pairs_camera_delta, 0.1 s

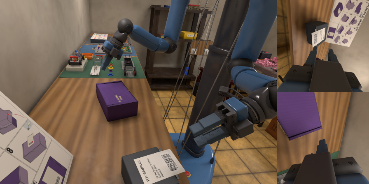R -177 -126 807, -52 82 22, -76 -32 -57, 0. L 153 113 409, -88 46 8, -43 -74 -51, 40. Base. Camera 441, 7 -87 -48

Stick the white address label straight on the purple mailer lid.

R: position x=+0 y=+0 z=+0 | L: position x=-4 y=+12 z=+6 rotation rx=-1.3 ry=-2.6 rz=+4.5 grip=-3 | base forward=+0 left=+0 turn_left=+0.0
